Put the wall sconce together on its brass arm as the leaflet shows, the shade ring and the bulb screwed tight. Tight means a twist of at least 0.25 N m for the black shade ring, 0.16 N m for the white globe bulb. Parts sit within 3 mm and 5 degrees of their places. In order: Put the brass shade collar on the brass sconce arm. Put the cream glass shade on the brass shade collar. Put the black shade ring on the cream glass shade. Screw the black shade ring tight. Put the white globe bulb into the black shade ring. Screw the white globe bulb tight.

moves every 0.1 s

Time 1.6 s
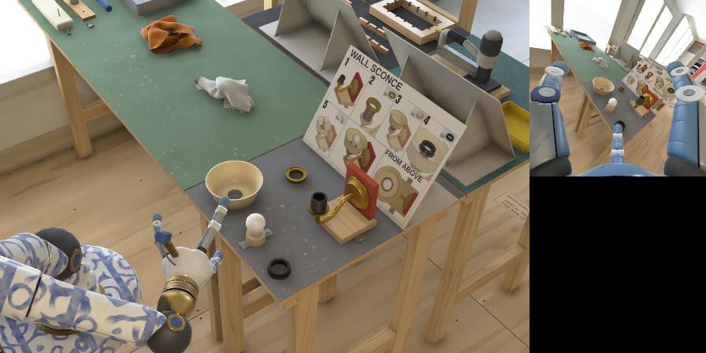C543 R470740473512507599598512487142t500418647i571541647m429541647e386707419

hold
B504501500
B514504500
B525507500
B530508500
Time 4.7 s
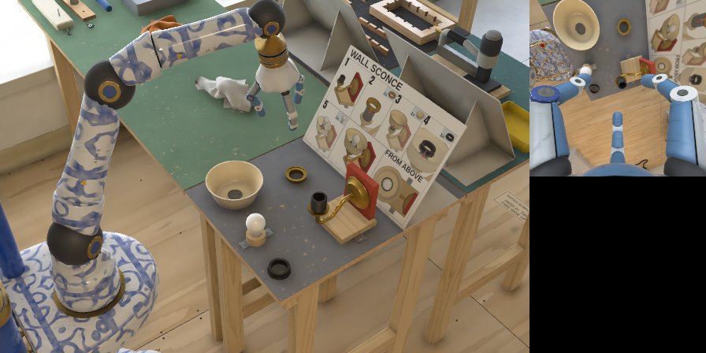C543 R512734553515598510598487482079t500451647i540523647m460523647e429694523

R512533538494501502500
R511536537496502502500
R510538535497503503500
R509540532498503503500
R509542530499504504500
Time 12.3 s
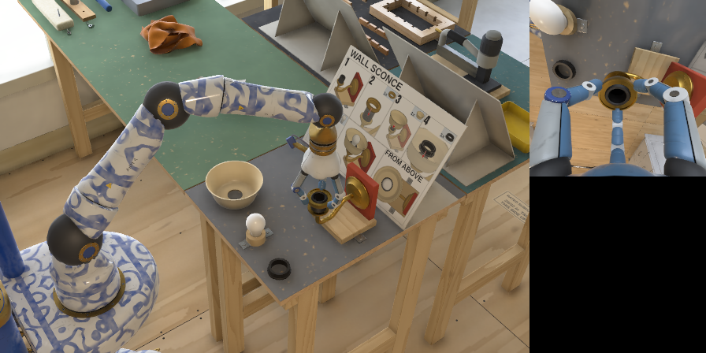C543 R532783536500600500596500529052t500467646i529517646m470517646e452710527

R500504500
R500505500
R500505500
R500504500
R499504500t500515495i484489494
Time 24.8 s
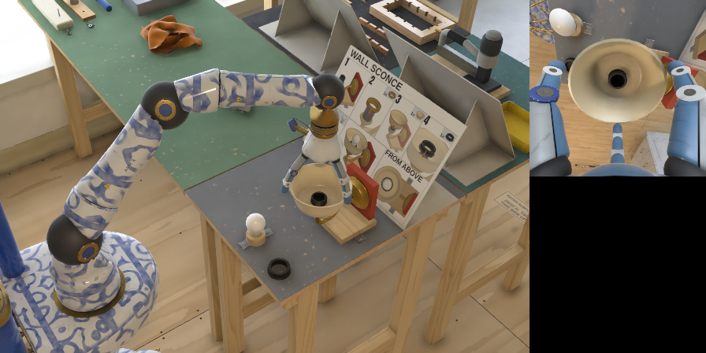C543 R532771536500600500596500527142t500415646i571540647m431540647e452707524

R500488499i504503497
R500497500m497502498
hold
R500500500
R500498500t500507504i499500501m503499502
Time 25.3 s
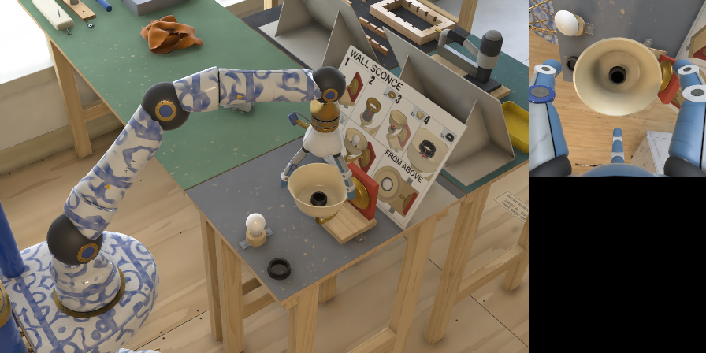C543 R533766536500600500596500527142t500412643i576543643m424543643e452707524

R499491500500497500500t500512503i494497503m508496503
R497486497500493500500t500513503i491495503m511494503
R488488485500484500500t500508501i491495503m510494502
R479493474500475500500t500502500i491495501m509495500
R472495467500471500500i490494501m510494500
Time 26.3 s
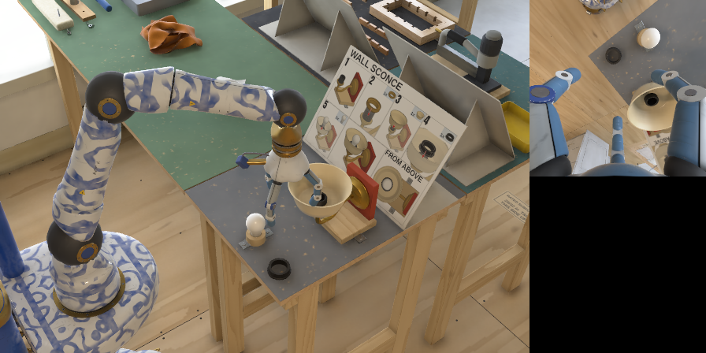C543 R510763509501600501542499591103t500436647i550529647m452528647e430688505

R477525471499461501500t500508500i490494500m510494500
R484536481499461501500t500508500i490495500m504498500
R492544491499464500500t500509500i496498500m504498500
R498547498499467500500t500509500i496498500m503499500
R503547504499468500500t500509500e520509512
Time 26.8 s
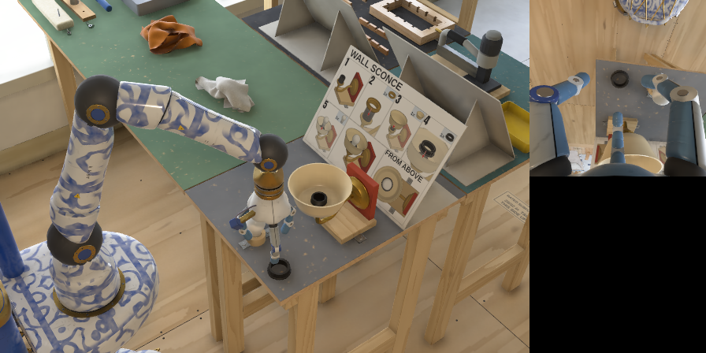C543 R503783500500600500473500596079t500449647i540523647m461523647e429687501

R507545508500469500500t500501500i497498500m503499500e524511514
R511538512500472499500t500506499i489494498m510494498
R513531514500477499500t500504500i500499500m500499500
R511522513500486499500t500508499i494496499m506496499
R508514510500493499500t500501501i505503501m495503501
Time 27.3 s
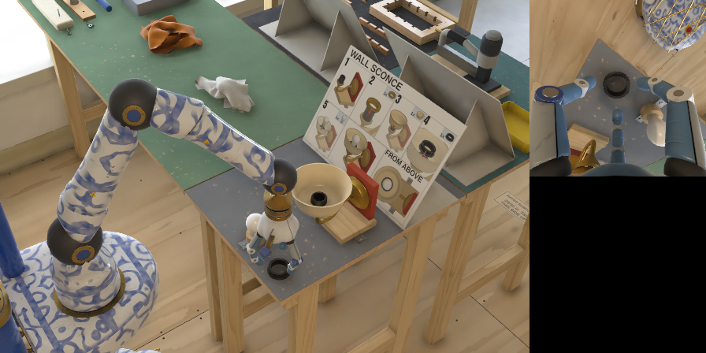C543 R508803506499600500432500574065t500457646i534519646m466519646e441694507

R504506505t500499500
hold
Ri502501500
hold
hold
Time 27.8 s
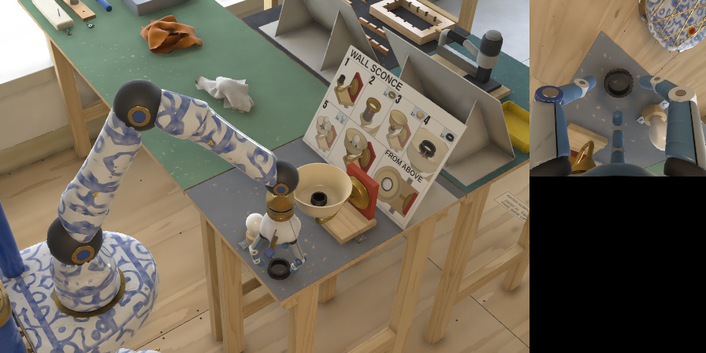C543 R509804508500600500430500572071t500456646i537522647m462522647e443694507

R499506501t500505500i495497500m504497500
R499513501
R500516501t500505500m505497500
R500515501t500505500i495497500m505498500
R499511500t500505500i495497500m505498500
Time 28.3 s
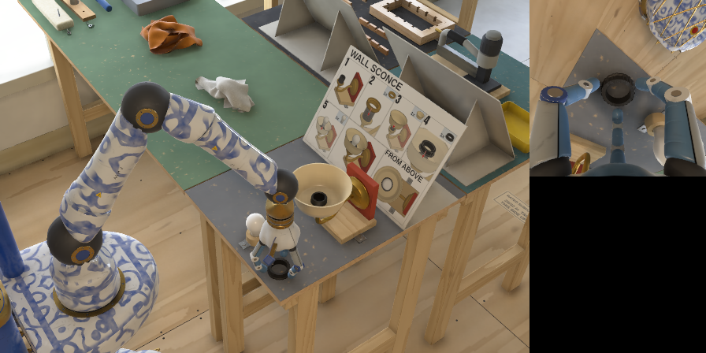C543 R509811508500600500431500572058t500463647i531518647m468518647e446697509

R499506500t500505500i495497500m505497500
R500502500t500505500i495497500m505497500
Rt500505500i495497500m505497500
Rt500501500i499499500m501499500
Rt500506498i491495497m509495497
Rt500512496i483490493m517490493
Rt500517494i478487490m522487490
Ri479488490
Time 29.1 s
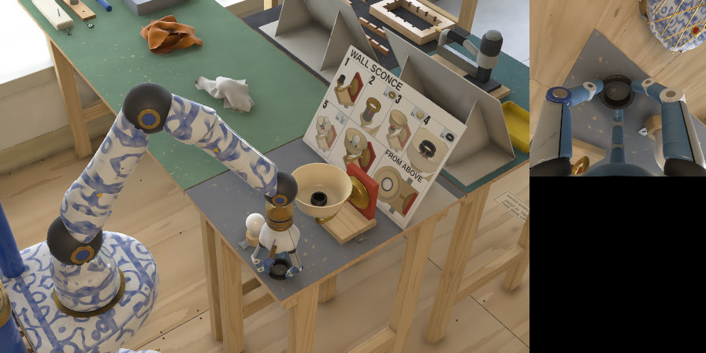C543 R509812508500600500431500572046t500468646i526515647m473515646e447697509

hold
hold
R500491500500499500500i480489491
R499480499500497500500
R496469496500491500500
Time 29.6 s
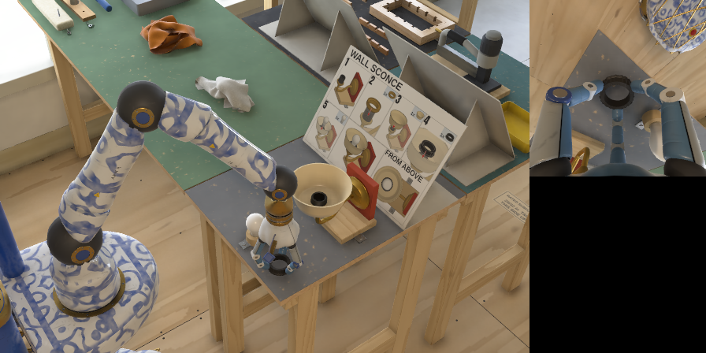C543 R508806508500600500428500569046t500468646i526515646m473515646e444695508

R494460493500486501500
R493453492500483501500
R494450493500482500500
R497448496500481500500
R500449500500481501500
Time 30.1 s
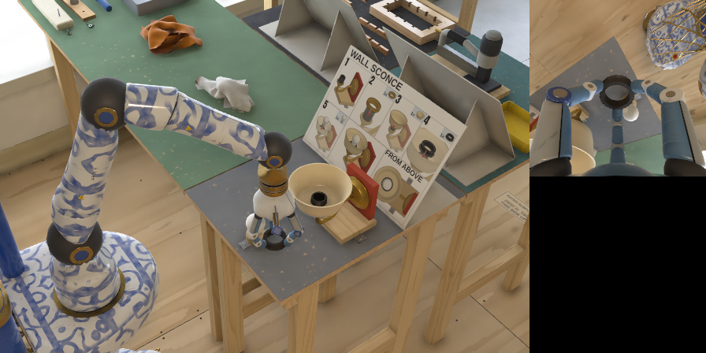C543 R506780505501600500409501541046t500468646i526515646m473515646e431687499

R506452507500479501500
R514456516500477501500
R523468526499476501500e518508513
R530481534499476501500
R534492539500478501500e536518512
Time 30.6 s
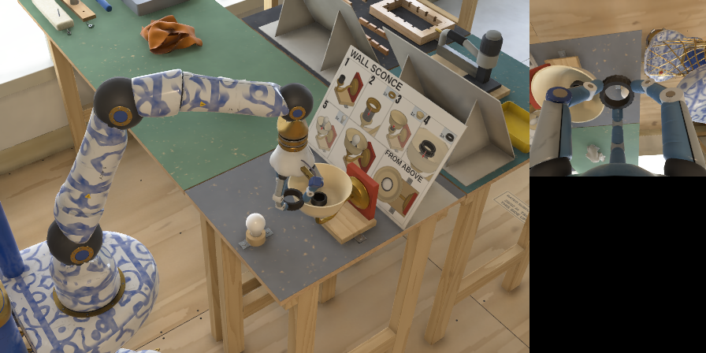C543 R517761517500600499400500499046t500468646i526515646m473515646e435690503

R534500540501480500500e541521500
R534507539501480500500e546526491
R532514537501479500500e549532487
R523525525501480500500e540529480
R512533512501484499500e528522475
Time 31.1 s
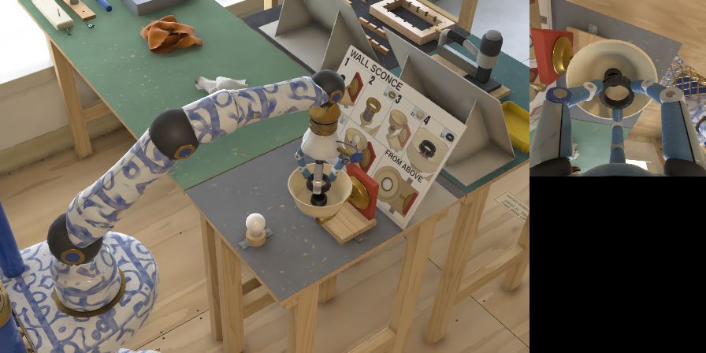C543 R532770535499600499408498462046t500468646i526515646m473515646e459704498

R505528504502490499500e515513480
R501519502501495499500e506506489
R500510501e502502495
R500503500501499500500
hold
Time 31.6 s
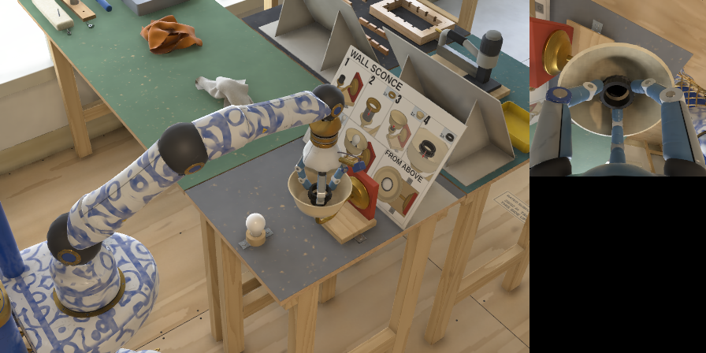C543 R532777535500600500411500455046t500468646i526515646m473515646e464708493

hold
hold
R500501501
R499503501
R499505501i481488491m521489491
R500504500
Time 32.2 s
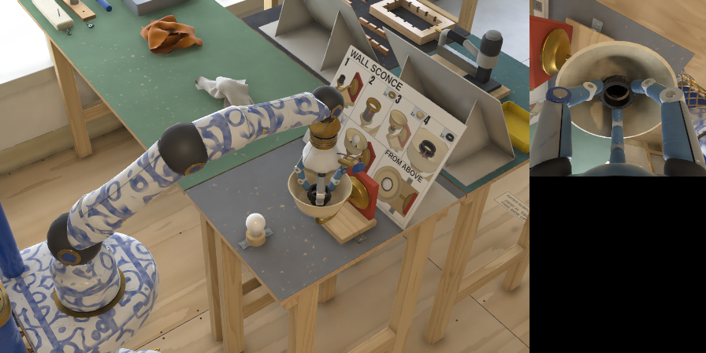C543 R532778536500600500411500455046t500468646i526515646m473515646e464708493

R500504500
R500505500
R500505500
R500504500
R500504500
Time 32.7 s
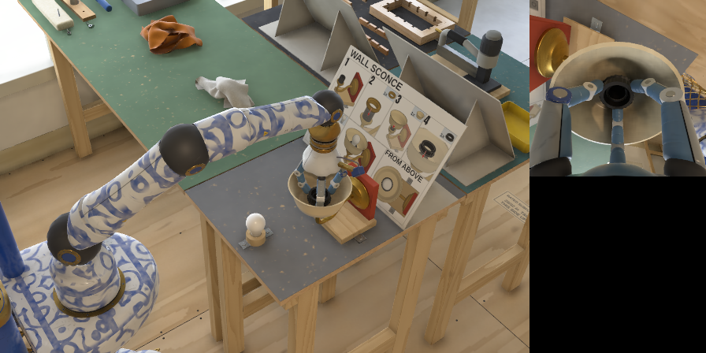C543 R532781536500600500411500455046t500468646i526514646m473515646e464709492

R500504500
R500504500
R500500500
hold
hold
Rt500516494m520487491
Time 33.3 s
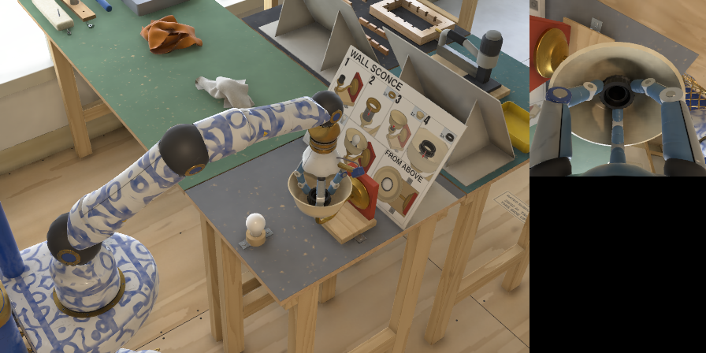C543 R532781536500600500411500455046t500468646i526515646m473515646e464709492

hold
hold
R500500500500511500500
R499500500500525500500
R499500500500538500500
R500500500500548500500
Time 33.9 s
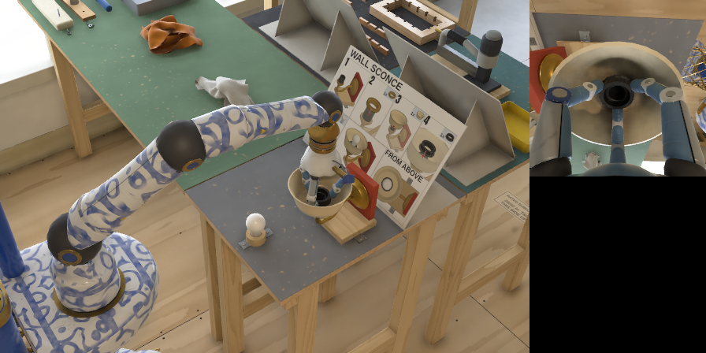C543 R532781536500600500400500498046t500468646i526514646m473515646e463708494

R500500500500553500500
R499500500500554500500
R499500500500554501500
R500500500500554501500
R500500501500553500500
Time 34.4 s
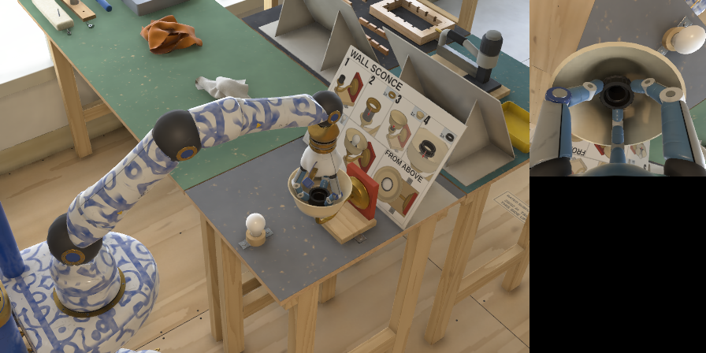C543 R532781536500600500447500585046t500468646i526514646m473515646e460706499

R499500501500553500500
R500500500500554500500i480490492
R500500500500554500500
R500500500500554500500
R500500501500553500500
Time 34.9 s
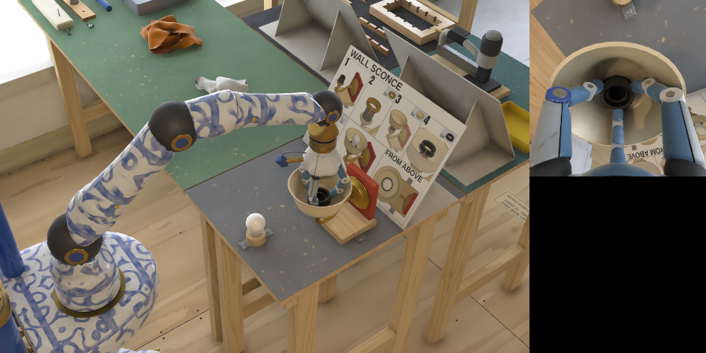C543 R532781536500600500546500589046t500468646i526515646m473515646e458705505

R500500501500553500500
R500500500501554500500
R500500500501554500500
R500500500500554500500
R500500501500554500500
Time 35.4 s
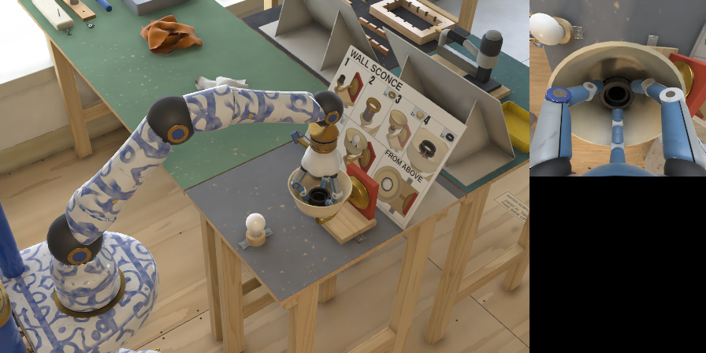C543 R532781536500600500600500505046t500468646i526515646m473515646e457705510

R500500501500554500500
R500500500500553500500
R500500500500553500500
R499500500500554500500
R499499500500554499500
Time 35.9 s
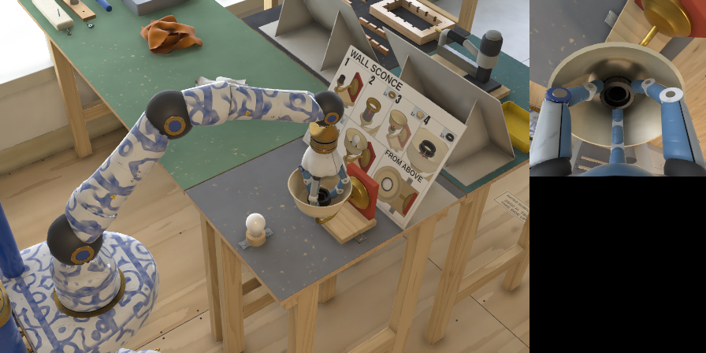C543 R533781536500600500555500417046t500469646i526515647m473516646e455706515

R499499500500554499500
R500500500500553500500
R500500500500553500500i480488491
R499500500500554500500
R499500500500554500500
